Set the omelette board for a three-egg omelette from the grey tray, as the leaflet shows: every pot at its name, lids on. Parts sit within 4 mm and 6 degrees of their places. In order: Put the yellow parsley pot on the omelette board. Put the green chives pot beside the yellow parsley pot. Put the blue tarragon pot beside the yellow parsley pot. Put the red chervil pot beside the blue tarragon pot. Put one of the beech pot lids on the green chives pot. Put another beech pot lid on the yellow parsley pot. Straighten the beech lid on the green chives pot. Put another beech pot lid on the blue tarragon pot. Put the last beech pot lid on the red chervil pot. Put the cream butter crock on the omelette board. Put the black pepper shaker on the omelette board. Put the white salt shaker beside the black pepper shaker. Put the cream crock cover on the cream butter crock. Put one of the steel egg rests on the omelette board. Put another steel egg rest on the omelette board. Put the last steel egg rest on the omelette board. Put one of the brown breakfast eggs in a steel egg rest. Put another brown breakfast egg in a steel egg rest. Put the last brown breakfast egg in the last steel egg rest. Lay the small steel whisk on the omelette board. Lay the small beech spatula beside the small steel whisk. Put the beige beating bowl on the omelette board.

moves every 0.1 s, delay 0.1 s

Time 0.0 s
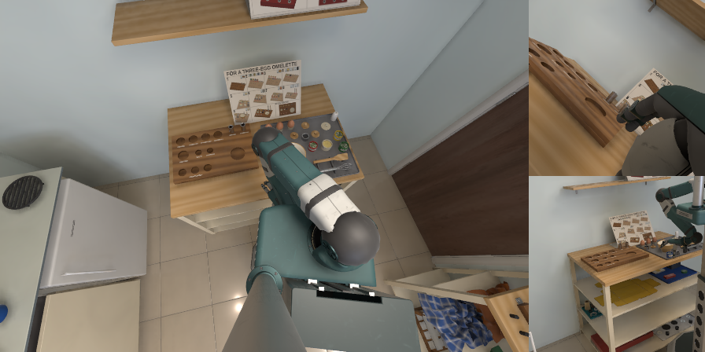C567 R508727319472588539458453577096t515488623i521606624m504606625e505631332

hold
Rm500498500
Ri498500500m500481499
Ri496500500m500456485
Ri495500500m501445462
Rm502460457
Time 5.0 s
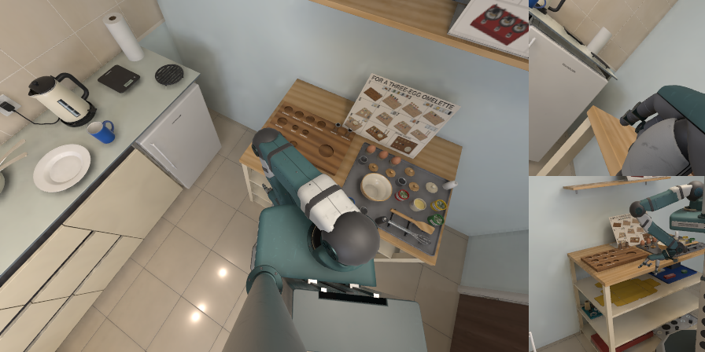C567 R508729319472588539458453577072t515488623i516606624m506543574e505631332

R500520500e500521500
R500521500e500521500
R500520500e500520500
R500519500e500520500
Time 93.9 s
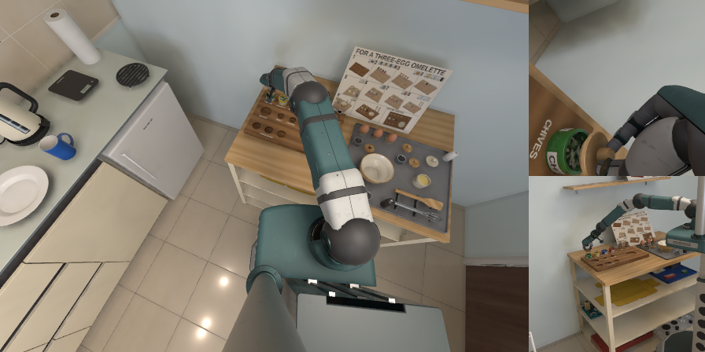C567 R512693454535587535429501570002t516536624i516561625m507545563e532601344

hold
R500500500501500500500
R500501499502500501500
R500502498502500501500
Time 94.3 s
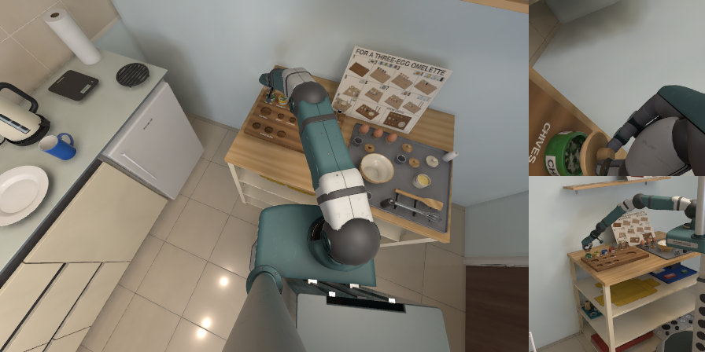C567 R511693454535586536429499570002t516536624i516561625m507545563e531601344

R500503497503500501500
R500503497503500501500
R500503497503500501500
R500504497503500501500
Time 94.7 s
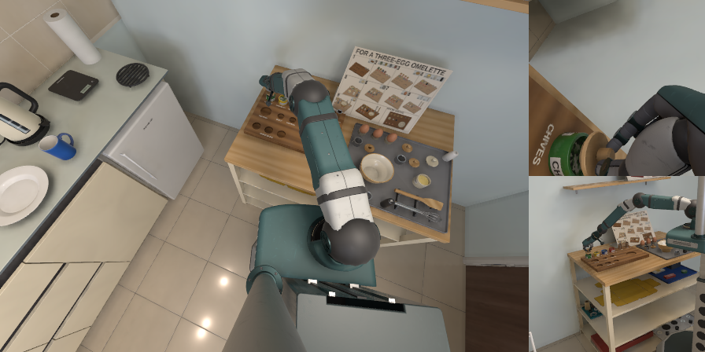C567 R511695453534586539429496570002t516536624i516561625m507545563e531599343

R500505497503500501500
R500505499
R500506499501500500500
R500506499
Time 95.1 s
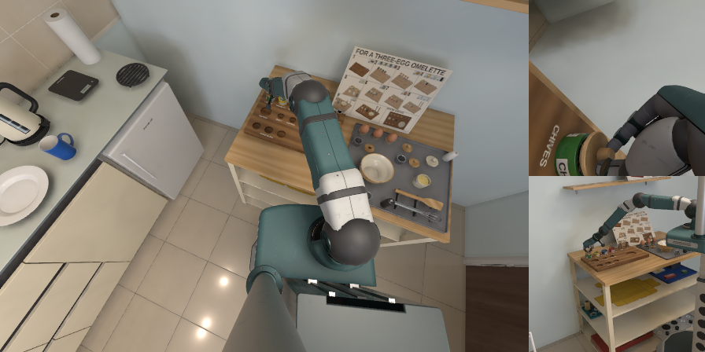C567 R510697453533584543429492570002t516536624i516561625m507545563e531599343

R500506499
R500506500
Rt504512496
R500499500
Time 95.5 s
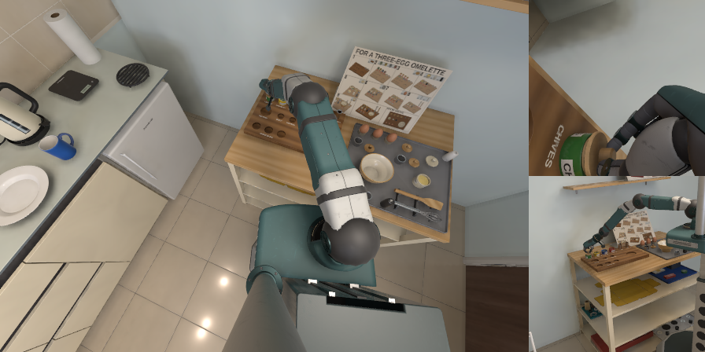C567 R510698453533584543429492570002t514537624i516562625m507545563e531601344

R500499499
hold
hold
hold
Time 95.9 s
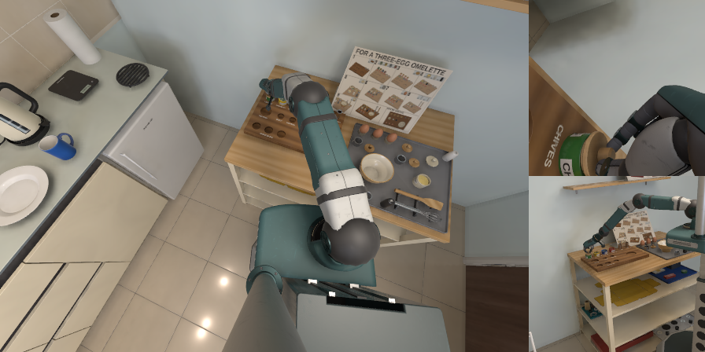C567 R510698453533584543429492570002t516536624i516562625m507545563e531600344

hold
R500497500
R500493500
R500490500
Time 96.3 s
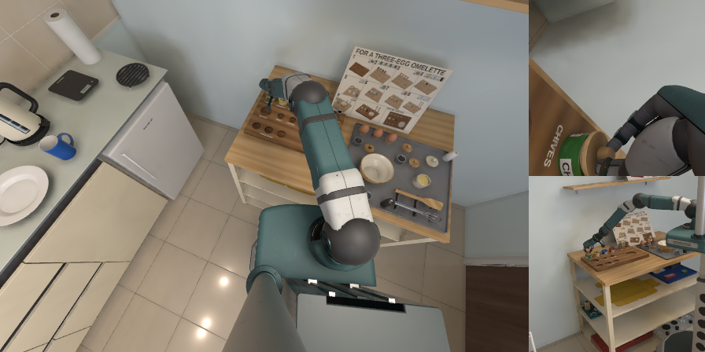C567 R510697452533584543429492570002t517536624i516562625m507545563e531600344

R500491500
R500495500
hold
hold
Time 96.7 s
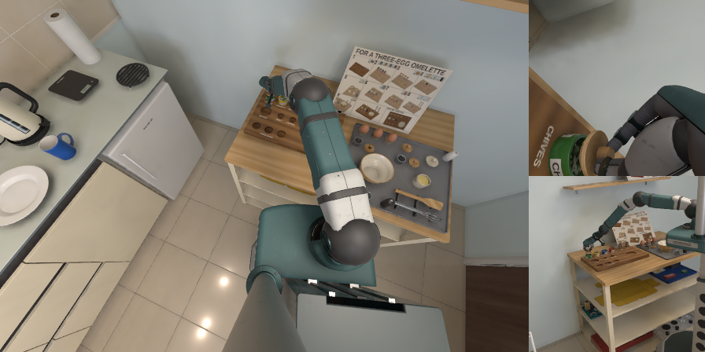C567 R510694452533584543429492570002t517536624i516562625m507545563e531597343

hold
R501500500499499499500t500512496i501487496
R501501500499498498500
R501501500499498497500
R500501500498498498500
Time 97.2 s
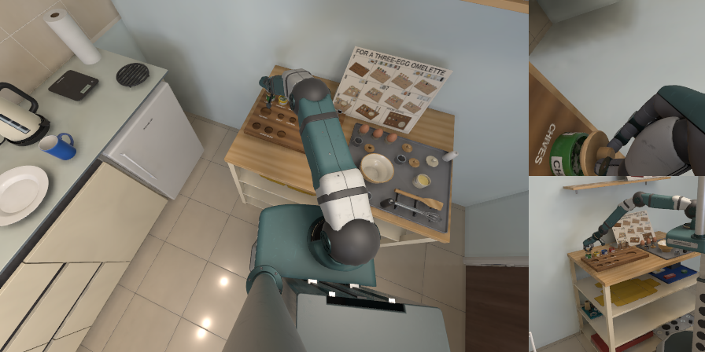C567 R511695452534584543428494569002t517536624i515562625m507545563e531597343

R500501500498498498500
R501502500498498498500
R501504500499498498500
R501505500499498498500
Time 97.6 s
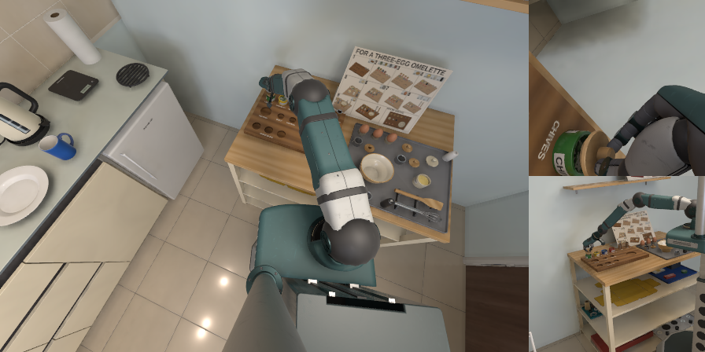C567 R511695452536584541426499567002t517536624i515562625m507545563e531598343

R500505500
R500505500
R500505500500500500500
R500504500
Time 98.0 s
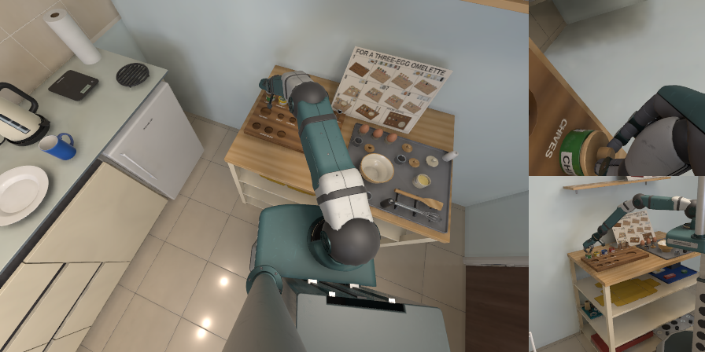C567 R511698452537583541425500566002t517536624i515562625m507545563e531601344

hold
hold
R500502500t500507498i501491498
R500501500t500502500i500498500
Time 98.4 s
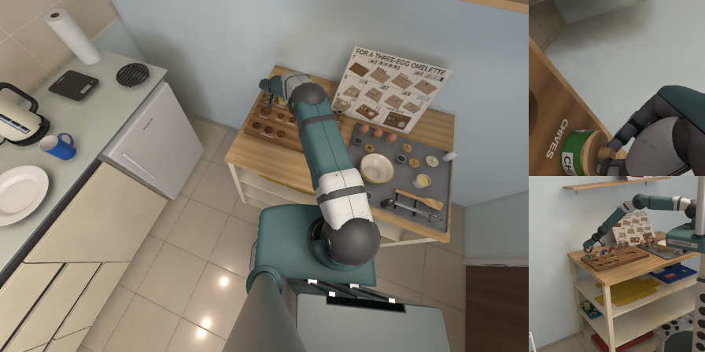C567 R511698453537583541425500566002t516536624i515562625m507545563e531601344

Rt500498500i500501500
R500500500t501496500i500503500
R500499500t500491500i500506500m500500501
R500497500t500487500i500509500m500500504
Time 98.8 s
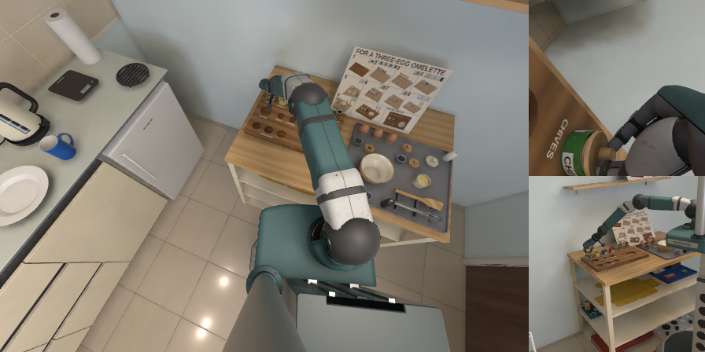C567 R511698453537583541425500566006t516533624i515565626m507545563e531601344

R500494499t500491500i500505500m500499504
R502489499t500496500m500498508
R509480497500502501500m500499507
R518476493499504502500m500500506
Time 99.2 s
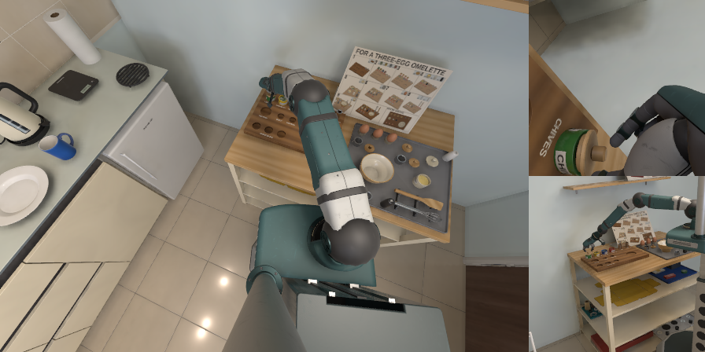C567 R512694452537583541425500566019t516523624i515571626m507543570e531599343

R532483487498507503500m500500502
R544494482497510504500m500501501
R549499480497512505500
R550500479498513505500
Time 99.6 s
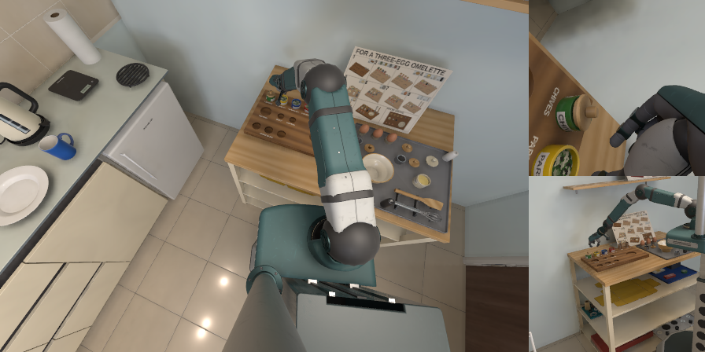C567 R526689446537586534434499575019t516523624i515571626m507543574e536587342

R551500479498513505500
R551500480498513504500
R551500480498513504500
R551500480498513505500
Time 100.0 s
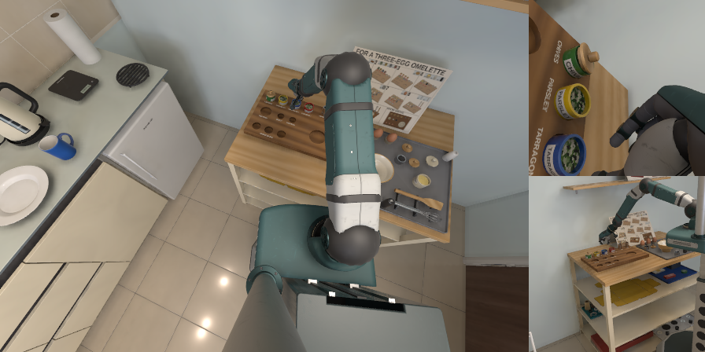C567 R547689437536590526449496586019t516523624i515571626m507544574e546579339

R552500479498514505500
R552500479498514505500
R552500479498514505500
R551500479498514504500
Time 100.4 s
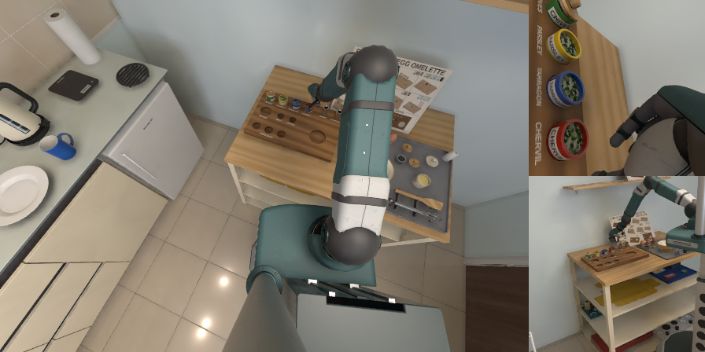C567 R568689428533593516468495595019t516523624i515571626m507544574e556573337

R551500479499514504500
R552500479499515505500
R552500479499515505500
R552500479500515504500
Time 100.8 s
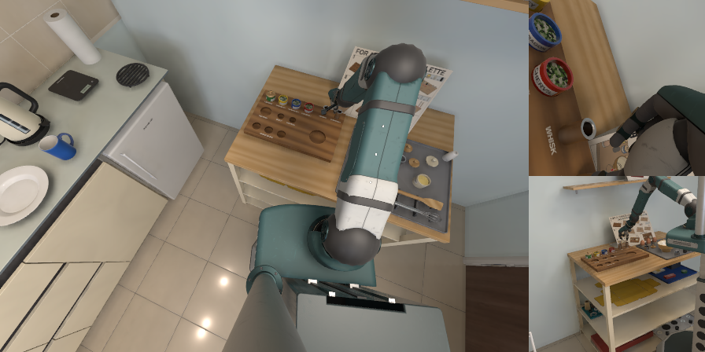C567 R589689419529595508490495599019t516523624i515571626m507544574e566571334

R551500479500515504500
R551500478500515505500
R552499478500515505500
R552500478500515504500
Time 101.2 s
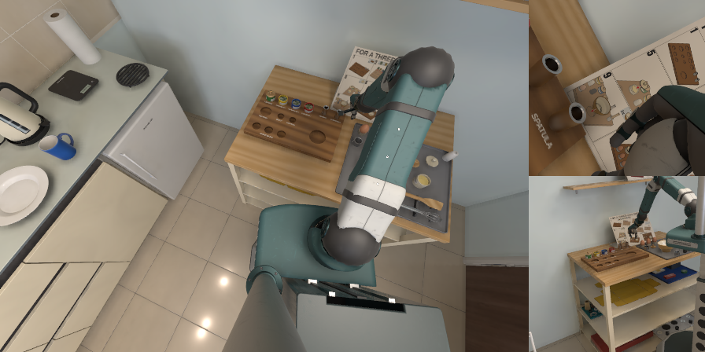C567 R610689410523597502512495599019t516523624i515571626m507544574e576569330

R551500478500515504500
R551500478500515504500
R551500478501515504500
R552500477501515504500
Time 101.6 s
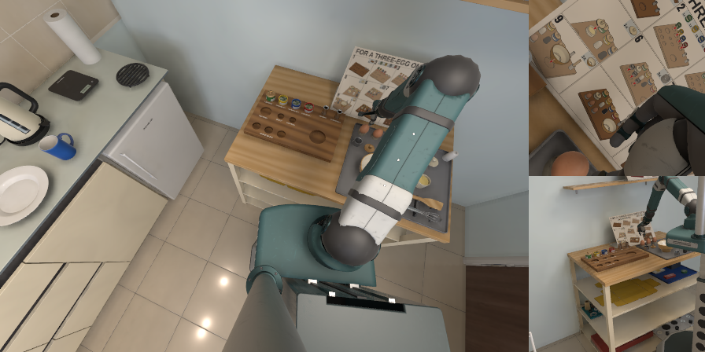C567 R631689401516599498534496594019t516523624i515571626m507544574e586570325

R552500477501515504500
R551500477501515504500
R551500477501514504500
R551500477502514504500
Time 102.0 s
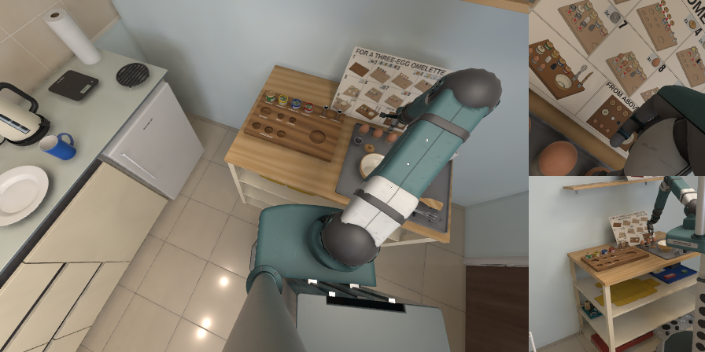C567 R652689392509600497554498584019t516523624i515571626m507544574e596573320

R551502477502514504500
R549503478502514504500
R543507480502512503500
R536510483502509502500
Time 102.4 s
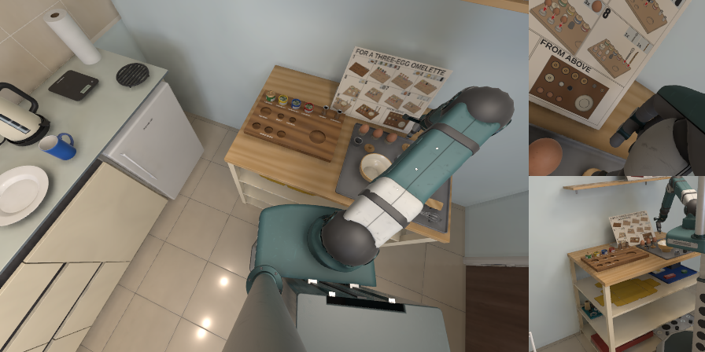C567 R670690384502600498569500572019t516523624i515571626m507544574e605578316

R523513489501506501500
R512513494
R504508497500501500500
hold
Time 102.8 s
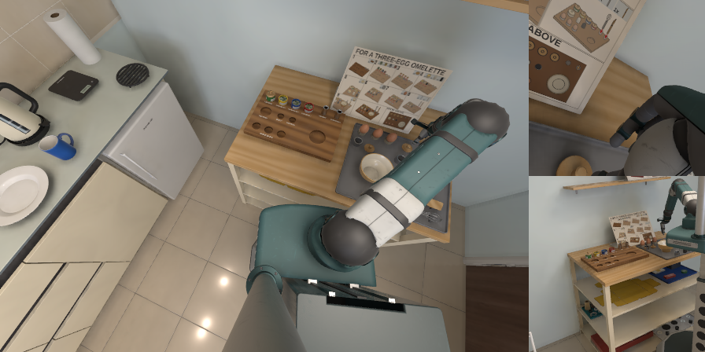C567 R681696379500600500576500565019t516523624i515571626m507544574e610585314

hold
hold
R500505500
R500511500
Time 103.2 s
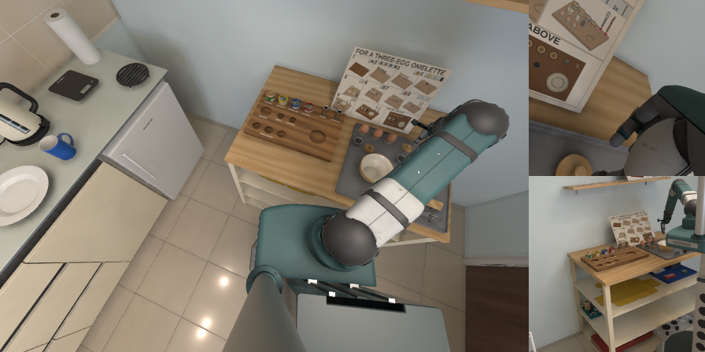C567 R681696379500600500576500565019t516523624i515571626m507544574e611586314

R499518500
R499522500
R499522500
R500519500
